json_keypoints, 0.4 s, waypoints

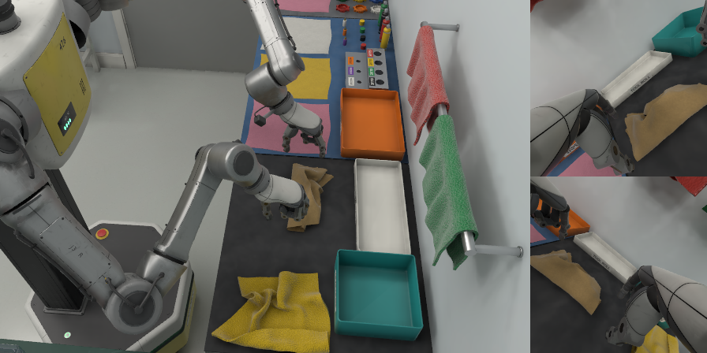R 602 -96 100, 2 0 -100, 100 7 2, 37, tips 13 14 134, 16 88 135, 7 47 81, -11 43 71. L 643 131 76, 2 0 -100, -99 11 -2, 53, tips 11 -4 135, 16 -99 137, 7 -47 78, -11 -43 69. Base. Camera 608 -765 1036, -5 64 -77, 100 7 0
{"right": {"points": [600.5, -95.6, 220.1, 573.9, -98.3, 99.6, 630.9, -94.2, 100.5], "thumb": [12.6, 14.1, 133.9], "index": [16.4, 87.5, 135.2], "middle": [7.0, 47.3, 80.8], "ring": [-10.8, 43.3, 71.3]}, "left": {"points": [640.6, 130.9, 196.4, 606.5, 135.0, 75.8, 679.1, 127.0, 77.1], "thumb": [10.8, -3.6, 134.9], "index": [16.2, -98.9, 136.5], "middle": [6.6, -46.8, 78.3], "ring": [-10.9, -43.2, 69.3]}, "base": [0.0, 0.0, 0.000]}

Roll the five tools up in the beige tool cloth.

{"right": {"points": [619.9, -69.3, 194.1, 593.3, -71.5, 73.5, 651.6, -67.7, 74.7], "thumb": [12.6, 13.1, 133.9], "index": [16.4, 88.1, 135.2], "middle": [7.0, 47.2, 80.8], "ring": [-10.8, 43.7, 70.8]}, "left": {"points": [640.6, 130.2, 186.8, 605.7, 134.6, 66.2, 680.1, 125.7, 67.6], "thumb": [10.7, -4.4, 134.0], "index": [16.2, -97.8, 135.6], "middle": [6.5, -47.3, 80.6], "ring": [-10.9, -43.0, 71.0]}, "base": [-0.3, -0.6, -0.001]}
